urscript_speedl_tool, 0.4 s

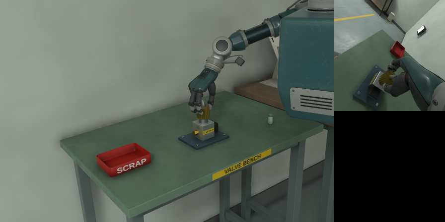R 102 487 1218, 0 100 1, -79 0 -61, 34, tips 15 23 124, 25 71 125, 6 74 125, -10 42 56, -22 41 51. Base. Camera 604, -2 37 93, 100 6 0

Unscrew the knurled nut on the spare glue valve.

speedl(in_tool([-0.008, -0.005, -0.002, -0.01, -0.02, -1.98]), a=5)
rq_move(203)
set_thumb([0.003, -0.001, -0.001])
set_index([0.000, 0.000, 0.000])
set_middle([0.000, 0.000, 0.000])
set_ring([0.001, 0.004, -0.001])
set_little([0.000, 0.000, 0.000])
set_base([0.000, 0.000, 0.000])
